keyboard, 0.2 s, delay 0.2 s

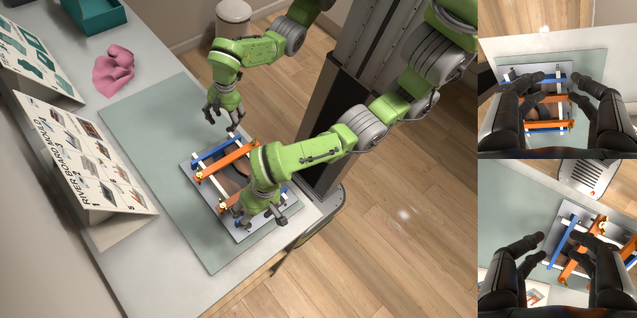R 14 816 631, 1 100 0, 89 -1 -47, 38, tips 18 -27 147, 18 27 147, -18 27 147, -18 -28 147. L 100 808 328, -1 100 0, -85 -1 -52, 39, tips 19 28 147, 18 -27 147, -18 -27 146, -18 27 147. Base. Camera 1789, 6 85 52, 100 -7 0

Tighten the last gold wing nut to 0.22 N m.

R> a25 r5 w8 L> d5 r2 s3
